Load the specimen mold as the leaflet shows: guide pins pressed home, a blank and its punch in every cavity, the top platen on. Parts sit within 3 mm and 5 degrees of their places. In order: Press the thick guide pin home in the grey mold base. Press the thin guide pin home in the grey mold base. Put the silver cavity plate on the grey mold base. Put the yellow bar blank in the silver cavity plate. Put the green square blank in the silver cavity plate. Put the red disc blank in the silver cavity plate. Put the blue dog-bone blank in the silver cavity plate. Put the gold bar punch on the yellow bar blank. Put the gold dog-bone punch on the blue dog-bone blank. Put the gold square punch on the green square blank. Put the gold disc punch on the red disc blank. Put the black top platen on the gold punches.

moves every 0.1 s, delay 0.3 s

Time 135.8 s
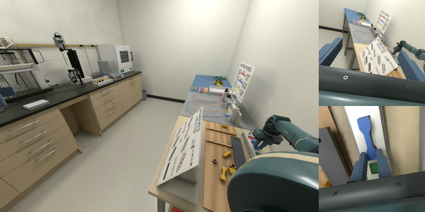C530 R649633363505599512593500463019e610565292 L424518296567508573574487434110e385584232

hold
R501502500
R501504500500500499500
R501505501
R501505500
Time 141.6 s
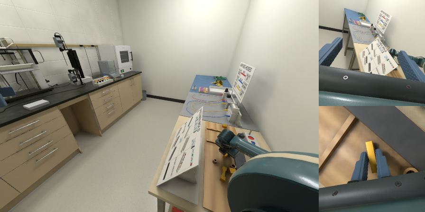C530 R601641356542588523549500413013e610579277 L424518296567508573574487434110e385584232

R500498500500500500496
R500491500
R500481501
R501471507500499500500
R503464514500498500500
R506461527500497500500
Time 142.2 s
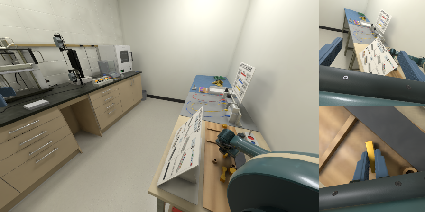C530 R601640356542588523549500413012e610579277 L424518296567508573574487434110e385584232

R510460537500495500500
R515460540500492500500
R519460538500490500500
R525459533500488500500
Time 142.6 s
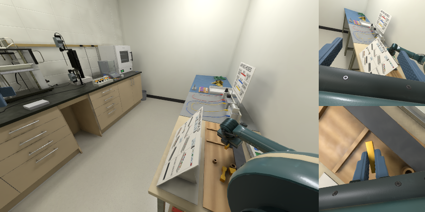C530 R602625363541588525551500414012e612573282 L424518296567508573574487434110e385584232

R531461524501487500500
R536470505501485500500
R540480486500484500500
R538494468500485500500
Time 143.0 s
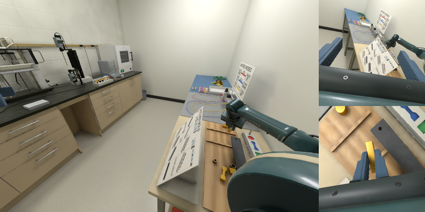C530 R611607379537588530563499423012e612561291 L424518296567508573574487434110e385584232

R532506456500485499500
R526515451500486499500
R520520449500488499500
R515525451499490499500
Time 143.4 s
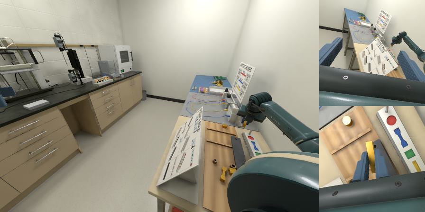C530 R627598376528588538580501440012e613569282 L424518296567508573574487434110e385584232

R513531453499492500500
R509536460500494500500
R506540469500495500500
R503539482
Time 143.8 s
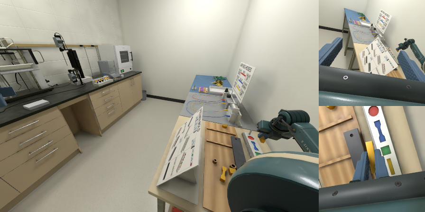C530 R637606354521588543590500456012e611582260 L424518296567508573574487434110e385584232

R500535494e489513494
R499527499
R499519499
R500509500
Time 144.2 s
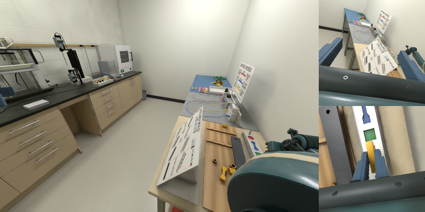C530 R640623340518588545593500462012e605589246 L424518296567508573574487434110e385584232

hold
hold
R499499500
R499500500500499500500
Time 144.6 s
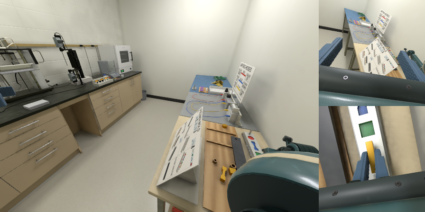C530 R640632340518588545593500462012e603592246 L424517296567508573574487434110e385584232

R500502500
R500503501500499501500
R499504501
R500505500
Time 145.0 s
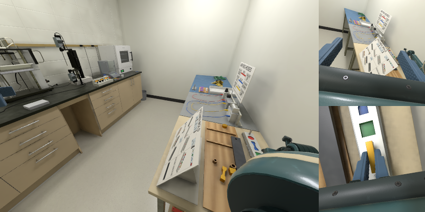C530 R640632340518588545593500463012e603592246 L424517296567508573574487434110e385584232

R500505500
R500504500
R500504500
R500505500
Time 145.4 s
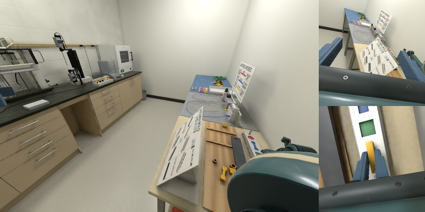C530 R640634340517588545593501464012e603592246 L424517296567508573574487434110e385584232

hold
hold
hold
R500500500500500500500
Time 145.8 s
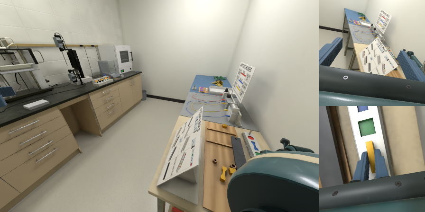C530 R640635341517588545593501464012e602593246 L424517296567508573574487434110e385584232

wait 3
R500501500500500500514
hold
R500502500499500501500
hold
hold
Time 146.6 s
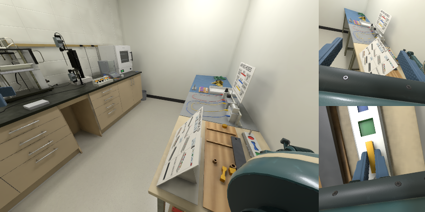C530 R640636341517587545593501464017e602593246 L424517296567508573574487434110e385584232

hold
R500497500
R499488500
R493481498499501500500
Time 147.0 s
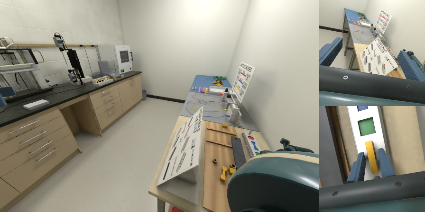C530 R640636341516588545593501464026e602593246 L424517296567508573574487434110e385584232

R477481495497503501500
R461485492496505502500
R449491489495506503500
R442496488494506503500
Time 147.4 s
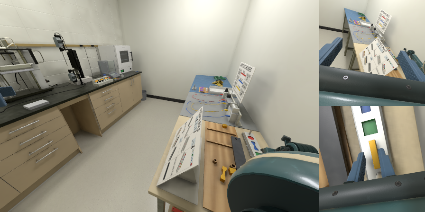C530 R637630340517589543593501462026e603592246 L424517296567508573574487434110e385584232

R440499488493506503500
R440501488493506504500
R441502488494506504500
R446503489495505504500e503499508
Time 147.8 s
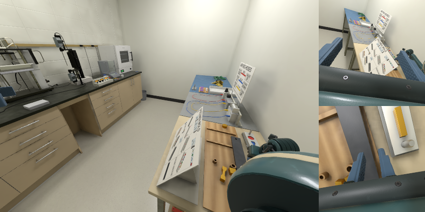C530 R614627335517592535589501455026e601594243 L424517296567508573574487434110e385584232

R455504492495504504500e514488510
R464505493496504503500e516485512
R475506495497503502500e512488509
R484506497e505495506
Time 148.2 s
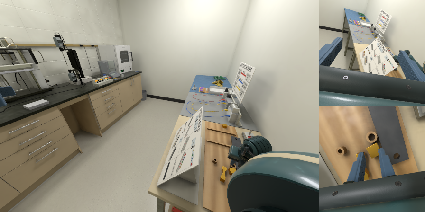C530 R592627330515595527585501448026e599596245 L424517296567508573574487434110e385584232

R492504499499500501500
hold
R500500500
hold
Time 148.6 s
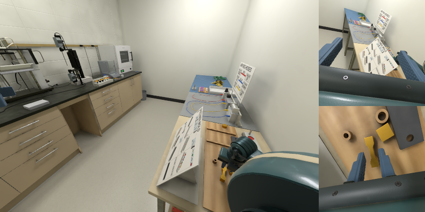C530 R580630327513597521583501444026e604591249 L424518296567508573574487434110e385584232

R500502500
R500510500
R499517499
R500519499
R500518500
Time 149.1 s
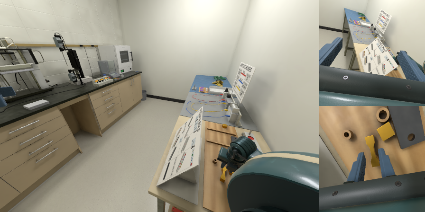C530 R580630327513597521583501444026e604591249 L424518296567508573574487434110e385584232

R500515500
R499510500
R500505500
hold
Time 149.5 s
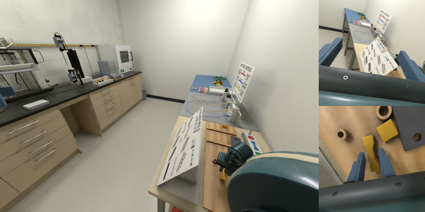C530 R580638327513597521583501444026e603593247 L424517296567508573574487434110e385584232

R500500500
hold
R500500500500500499480
hold
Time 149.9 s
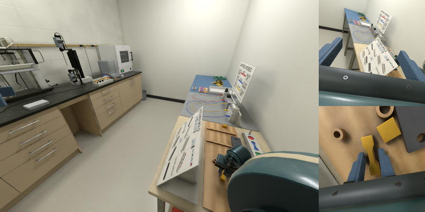C530 R579641327513597521583501444026e602593247 L424517296567508573574487434110e385584232

hold
hold
hold
hold
R500497500
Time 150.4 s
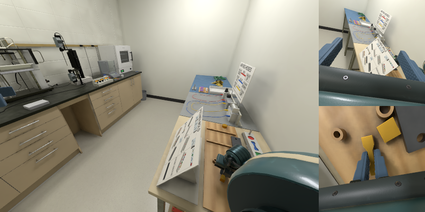C530 R579641327514597521583501444010e602593247 L424518296567508573574487434110e385584232

R501489500500499501500
R505479503
R517473510500498500500
R529473517500497500500
R541480524500496500500
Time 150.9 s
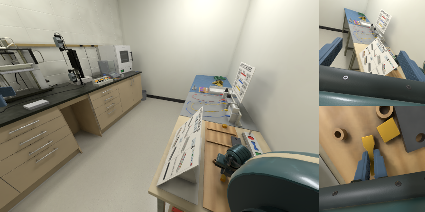C530 R580639327513597521583501444009e602593247 L424518296567508573574487434110e385584232

R549488528500496500500
R551493530500496500500
R552496531500496499500
R552498531501496499500
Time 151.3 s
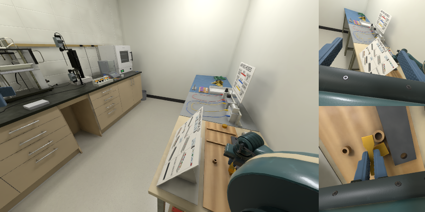C530 R592629334511597521586501448009e607588252 L424517296567508573574487434110e385584232

R553499532501496500500
R552500531500496500500
R551500531500496499500
R550502531501495499500
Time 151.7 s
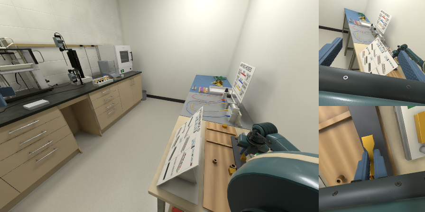C530 R615627348510597522589501454009e611582261 L424517296567508573574487434110e385584232

R546503528501496500500
R537504522500497499500
R529505518500497499500
R518507511
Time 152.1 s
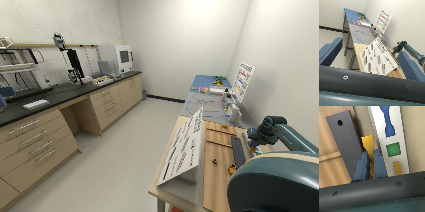C530 R638628362508597522592502460009e613574278 L424517296567508573574487434110e385584232

R509509505
R503507502
hold
R500500500
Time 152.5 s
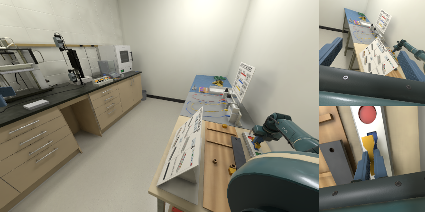C530 R651630370507597523593502463009e609567293 L424518296567508574574487434110e385584232

hold
R500500500500500499500
R501501500500499498500
R501502499500499497500
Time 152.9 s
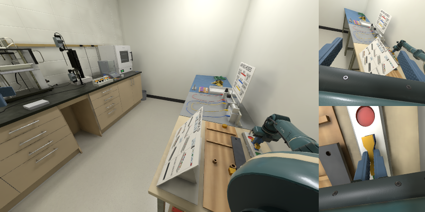C530 R652632370508597523593501463009e608567295 L424517296567508573574487434110e385584232

R501504499500499498500
R500505500
R500505500
R500505500
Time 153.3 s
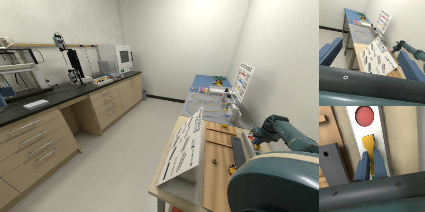C530 R652633370510597523593498464009e608568294 L424517296567508573574487434110e385584232

R499505500
R499507500
hold
R500500500
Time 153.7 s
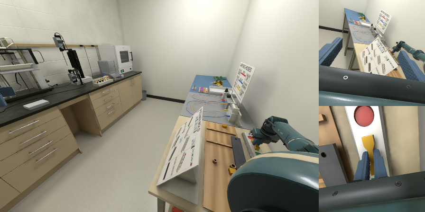C530 R652635371511597523593498464009e607569295 L424518296567508573574487434110e385584232

hold
hold
hold
hold
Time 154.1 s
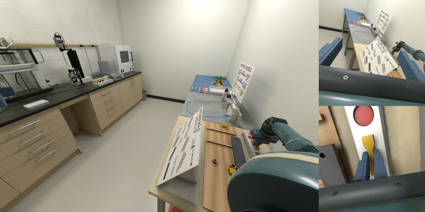C530 R652636370510597523593498464009e607569295 L424518296567508573574487434110e385584232

hold
R500501500500500500532
hold
R500500500
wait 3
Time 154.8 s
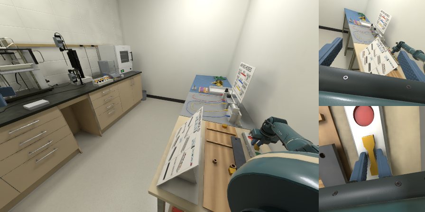C530 R652636370510597523593498464024e607569295 L424517296567508573574487434110e385584232

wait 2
R500497500
R499490499
R495485498501500500500
R488488493502499499500e512505475
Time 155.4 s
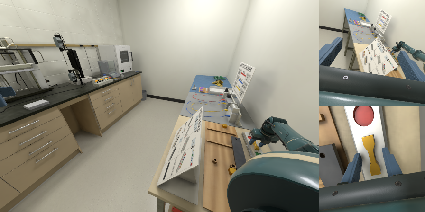C530 R652636370510597523593498464041e607569295 L424517296567508573574487434110e385584232

R484491488502499499500e510512468
R483492486502500499500e507513468
R475493483503499499500
R465496476504498499500
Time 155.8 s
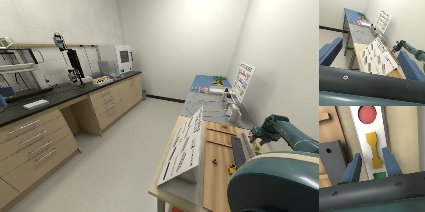C530 R649631369511596524594498465041e611569289 L424518296567508573574487434110e385584232

R458497471505498498500
R455498469505499498500
R452499469505499499500
R451501469505498499500
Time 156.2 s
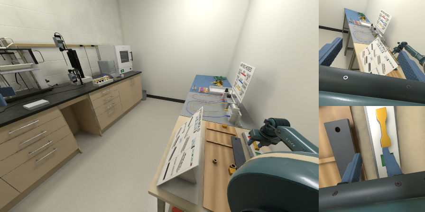C530 R637628361512595529594498467041e613576271 L424518296567508573574487434110e385584232

R451502469505497499500
R452503470505498499500
R458503474505498499500
R464504478504498500500
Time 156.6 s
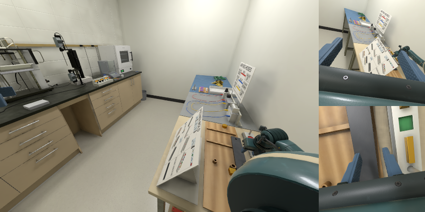C530 R617627347514592537595498468041e611583251 L424518296567508573574487434110e385584232

R472506483503499500500
R481507489502499500500
R488506493
hold
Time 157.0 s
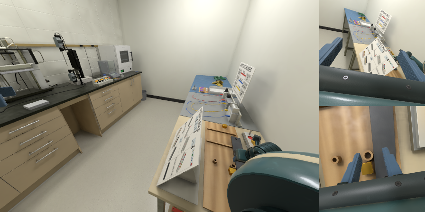C530 R599628334515588545596499471041e604587236 L424518296567508573574487434110e385584232

hold
hold
R499507500
R498514500500499501500
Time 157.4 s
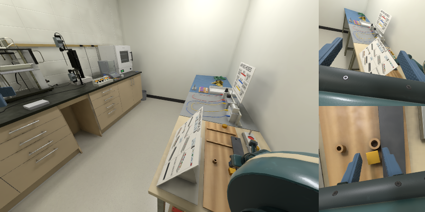C530 R593630331515587547596499472041e602589232 L424518296567508573574487434110e385584232

R499517500500499502500
R499516500500499501500
R499513500
R500510500
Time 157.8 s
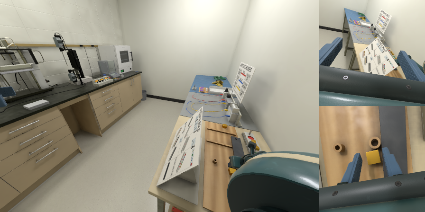C530 R593633331514587547596500472041e601590232 L424518296567508573574487434110e385584232

R500505500
hold
hold
R500500500500500500481
